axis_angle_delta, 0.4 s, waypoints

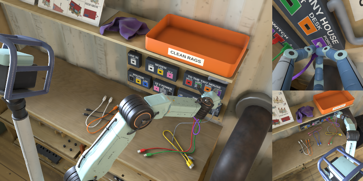R 701 -287 291, 90 -3 -44, 19 -89 43, 4, tips 0 -12 147, 3 2 143, -10 11 147. Base. Camera -358 -457 1298, 61 37 -70, 52 -86 0

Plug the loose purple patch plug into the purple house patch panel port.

position: 0.4 -0.1 -0.1; gripper: 0.0; thumb: 0.0 1.3 -0.7; index: -0.9 -0.5 -0.6; middle: 1.7 -1.5 -1.2
base: 0.0 0.0 0.0
